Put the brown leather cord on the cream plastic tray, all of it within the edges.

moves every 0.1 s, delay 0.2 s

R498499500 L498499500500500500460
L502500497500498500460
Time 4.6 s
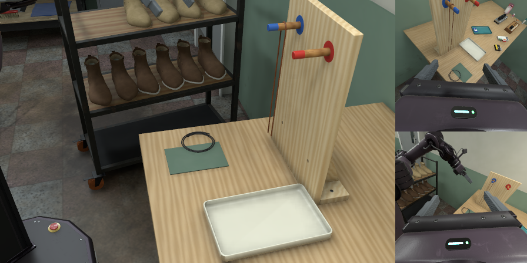C538 R415562425572517567569469434110e336605340 L489584470561560448442488419110e416580562

L509503493501495500460e511486497
L517507487502491500500
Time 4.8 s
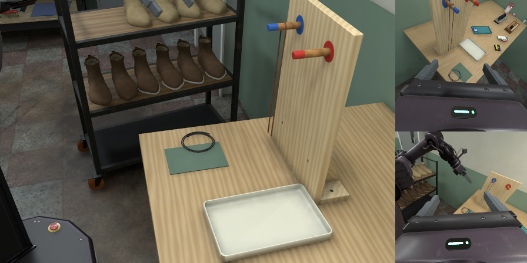C538 R415562425572518567569469434110e336605340 L489584470561560448442488419110e416580562

L524510481502487500460
L530512477503485500471
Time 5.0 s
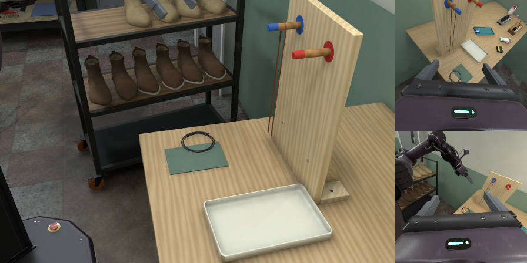C538 R415561425572518567569469434110e336605340 L492585468563560452447489416100e418578561

L533513476503483500500
L525511480502486500500
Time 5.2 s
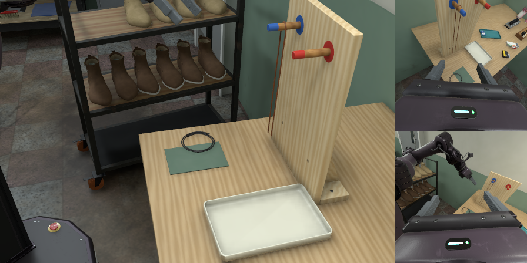C538 R415562425572518567569469434110e336605340 L498588464568561459456490411072e427574557

L512505488501493500500
L504500497501496500500
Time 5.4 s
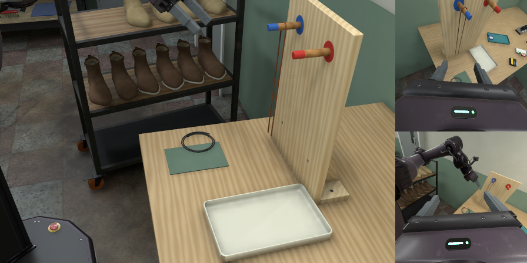C538 R416562425572518567569469434110e336605340 L505591458571563469467492406064e439572549

R496499502 L502499500501497499500e509499490
Re499501500 L503500498501497499500e506490493
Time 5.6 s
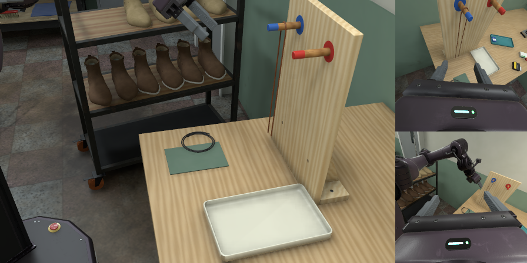C538 R416562424572518567569469434110e336605340 L508592456572563472470492405064e445572544

L504501496501497500500e504488493
L506500496501496500500e506487492
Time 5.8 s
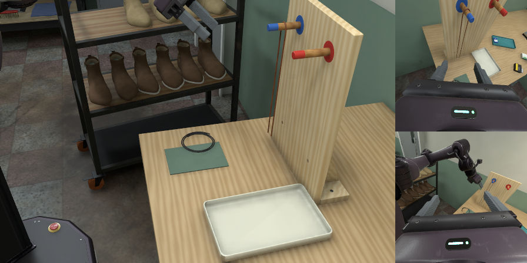C538 R415562425572518567569469434110e336605340 L508592456573563474472493404064e446572542

L506500497501496500500e506486491
L505500497501496499500
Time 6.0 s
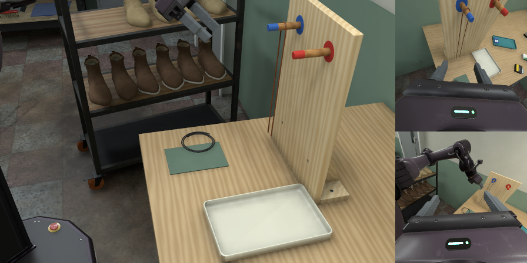C538 R415562425572518567569469434110e336605340 L509593455573563475474493404064e447570541

L503501497
L503501497500498500500
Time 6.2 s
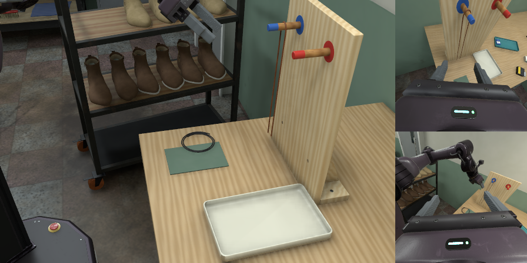C538 R416562425572518567569469434110e336605340 L511593455574563478477494403064e448567540

L504501497500497500500
L504502496501497500500
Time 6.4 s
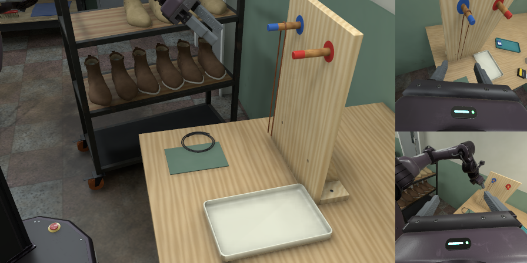C538 R415562425572518567569469434110e336605340 L512593454575563480478494403064e449566538

L507503493501495500500
L518507485502490500500e516474468
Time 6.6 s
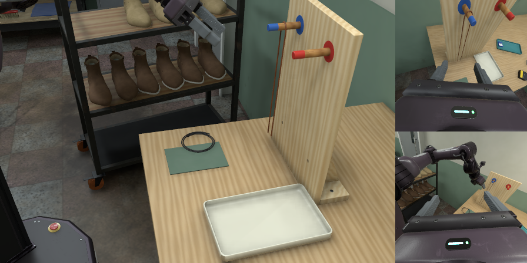C538 R415562425572518567569469434110e336605340 L513594453575563482481494402064e450565537

L527511478503485501500e521465450
L529511477503484500500e518465443
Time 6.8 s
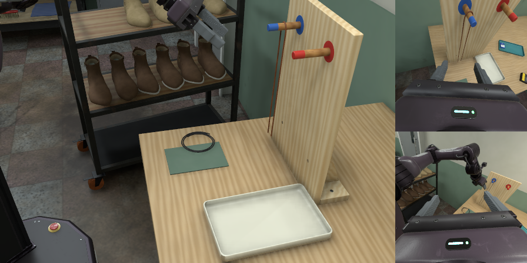C538 R415562425572518567569469434110e336605340 L516595451576564486486495401064e452563534

L524511480503486500500e511470446
L517505487502490500500e505478458
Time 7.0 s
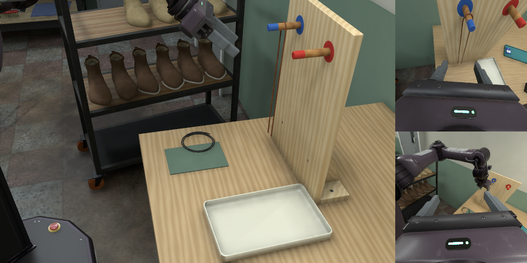C538 R415562425572518567569469434110e336605340 L523598446576564497498498400064e456555523

L510502493500494500500e503489472
L503500498500497499500
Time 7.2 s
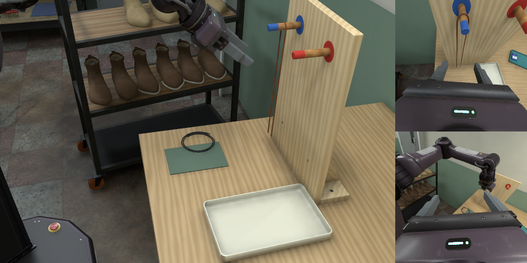C538 R416562424572517567569469434110e336605340 L528601442576564506507500400064e459549511

L500500500
L499499500500500500500
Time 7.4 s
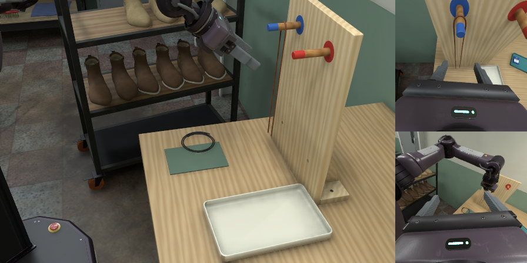C538 R415562425572517567569469434110e336605340 L530601440576564508511500401064e459546506

hold
hold
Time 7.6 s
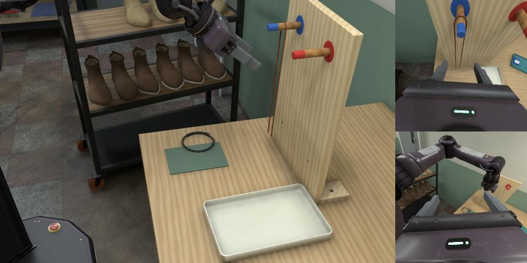C538 R415562425572518567569469434110e336605340 L530601441576564509511500401064e459546505

L498499500
hold
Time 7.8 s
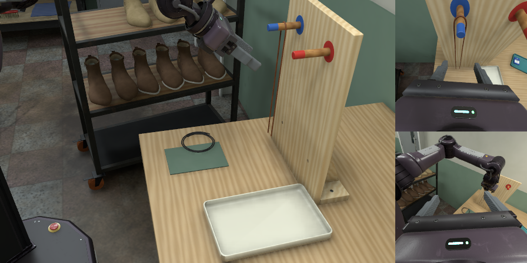C538 R415562425572518567569469434110e336605340 L531601441576564509511500401064e459546505

L497498501
hold
L497498500
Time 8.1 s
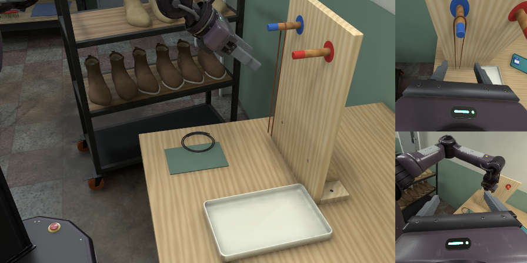C538 R415562425572518567569469434110e336605340 L530601440576564509511500401064e459546505

hold
L498499500
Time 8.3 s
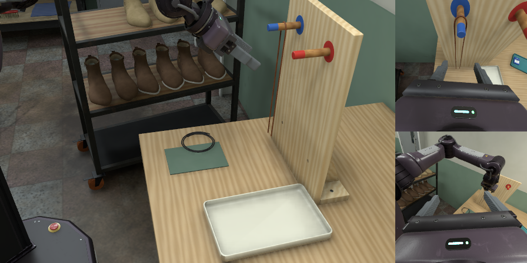C538 R415562425572518567569469434110e336605340 L530601441576564509511500401064e459546505

hold
L503502502
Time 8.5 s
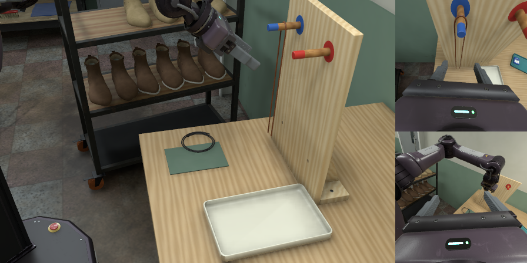C538 R415562425572518567569469434110e336605340 L530601441576564509511500401064e459546505

L509506503
L517510506
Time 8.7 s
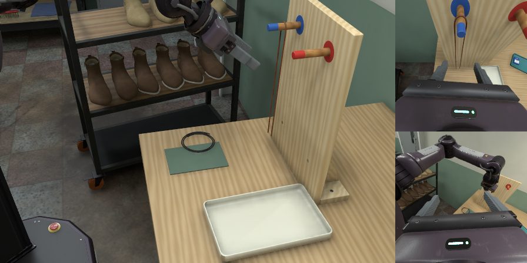C538 R415562425572518567569469434110e336605340 L530601441576564509511500401064e459546505

L524514508
L526514509
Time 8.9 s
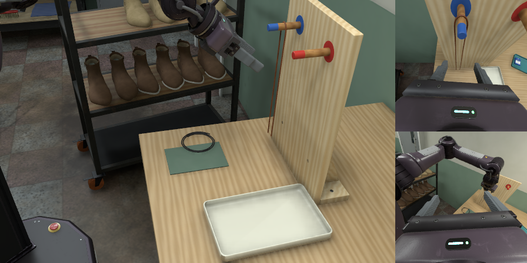C538 R415562425572517567569469434110e336605340 L533603441576564509511500401064e460546505

L524510508
L520506506
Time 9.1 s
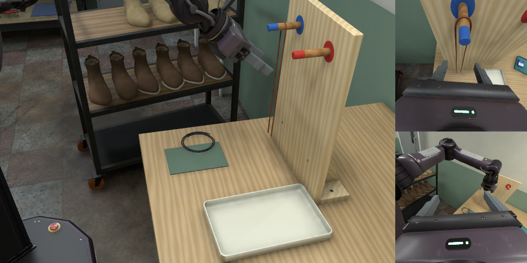C538 R415562425572518567569469434110e336605340 L539606443576564509512500401064e460548505

L515503504
L509501502
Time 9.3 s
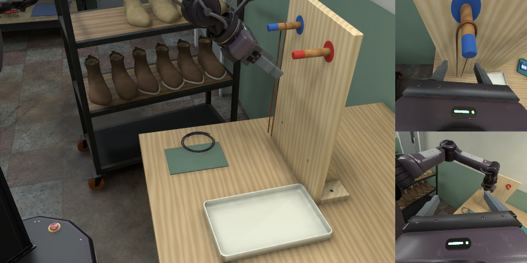C538 R416562425572518567569469434110e336605340 L545609445576564509512500401064e461550505

L503499501
hold
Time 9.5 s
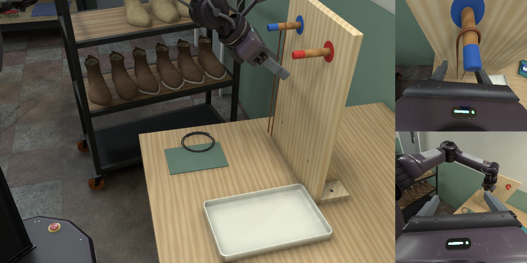C538 R415562425572518567569469434110e336605340 L548609446576564509512500401064e461551505

L498498500500500500460
L498499500500500500460
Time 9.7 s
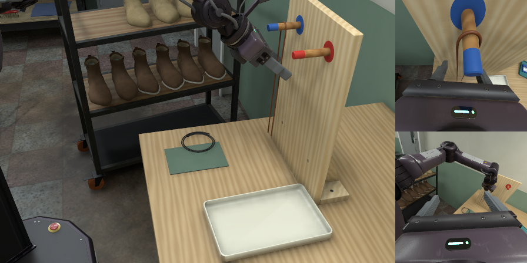C538 R415562425572518567569469434110e336605340 L549610446576564509511500401064e462551505

L498499500500500500460
hold
L498499500500500500460
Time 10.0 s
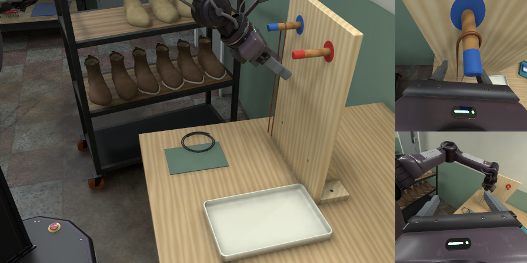C538 R415562425572518567569469434110e336605340 L549609446576564509511500401064e462551505

L498498500500500499464
hold
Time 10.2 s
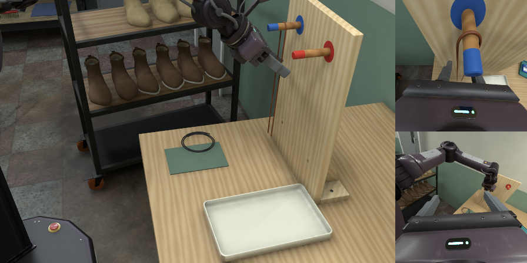C538 R415562425572518567569469434110e336605340 L549610446576565509511500401036e462551505

L499499500500500500500
L499499500
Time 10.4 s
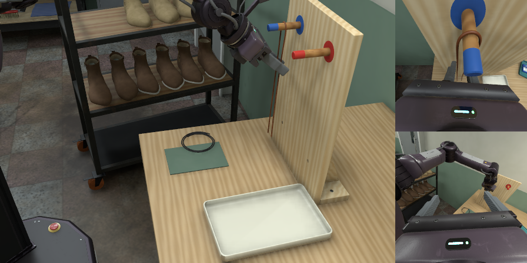C538 R415562425572518567569469434110e336605340 L549610446576564509511500401024e462551505

hold
hold
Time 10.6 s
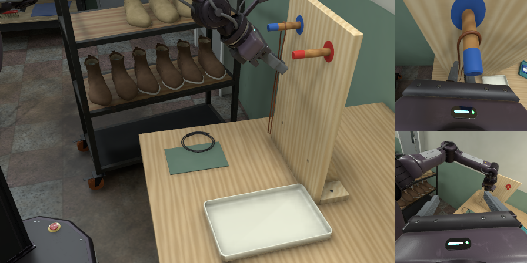C538 R415562425572518567569469434110e336605340 L549610446576564509511500401006e462551505

hold
hold
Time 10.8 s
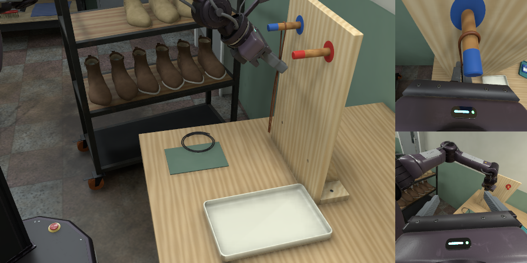C538 R415562425572518567569469434110e336605340 L549610446576564509511500401002e462551505

hold
L490494499
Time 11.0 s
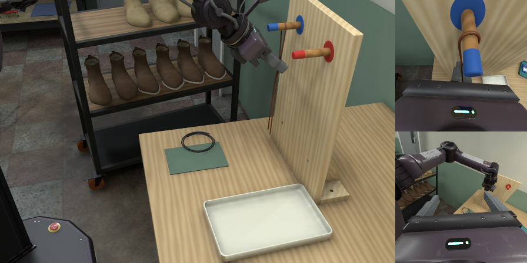C538 R415562425572518567569469434110e336605340 L549610446576564509511500401002e462551505

L481489497
L475484495
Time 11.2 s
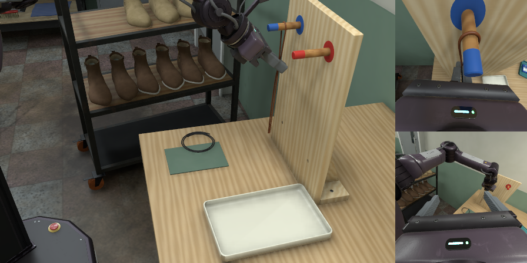C538 R415562425572518567569469434110e336605340 L549610446576564509511500401002e462551505

L472481494
L469480494e496488497
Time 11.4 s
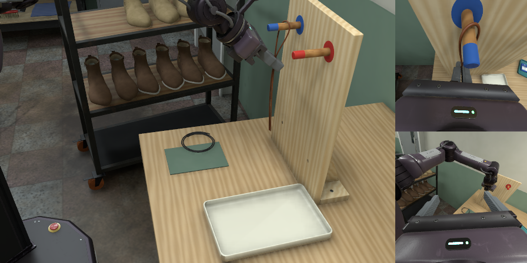C538 R416562425572518567569469434110e336605340 L545608445576564509511500401002e461550506

L467482493e495486495
L463485492e494483493
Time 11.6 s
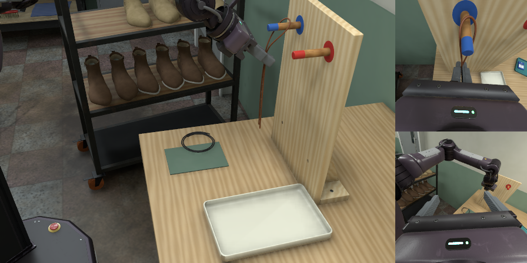C538 R415562425572518567569469434110e336605340 L539604444576564508511500401002e460549507

L461489490e490474489
L465493483500501500500e488470482
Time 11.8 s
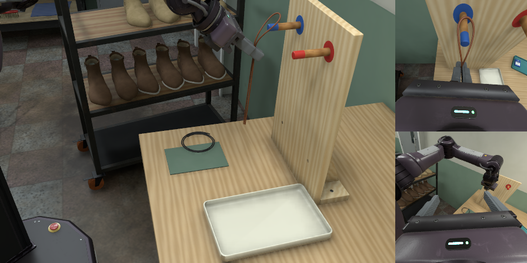C538 R415562425572518567569469434110e336605340 L532600442576564508511500401002e459546507

L471497475500503501500e490475476
L485505463500506501500e496486470
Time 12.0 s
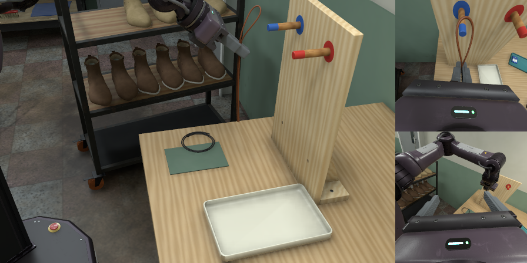C538 R416562425572518567569469434110e336605340 L524597440576564508511500401002e457541505

L498511454500509501500
L505514450500510501500
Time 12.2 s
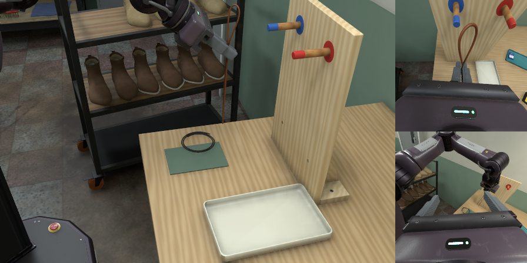C538 R415562425572517567569469434110e336605340 L518597435576564507509500400002e454535501

L506514449500511501500
R498499501 L506514449500511500500
